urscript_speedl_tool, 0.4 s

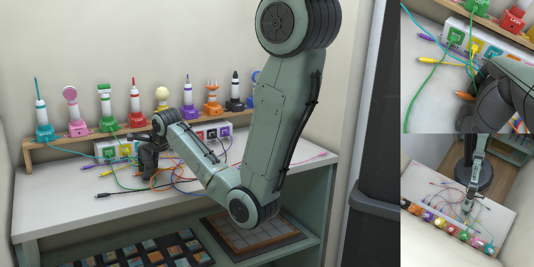R -199 534 1041, -20 98 -6, -30 0 95, 12, tips 22 35 129, 23 79 131, 8 53 91, -14 49 79. Base. Camera 533, -1 35 94, 100 2 0

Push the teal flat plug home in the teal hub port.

speedl(in_tool([0.000, 0.005, -0.080, 0.02, 0.05, -0.08]), a=5)
rq_move(233)
set_thumb([0.000, 0.003, -0.001])
set_index([0.002, -0.009, -0.001])
set_middle([-0.001, 0.000, -0.003])
set_ring([0.000, -0.003, 0.000])
set_base([0.000, 0.000, 0.000])
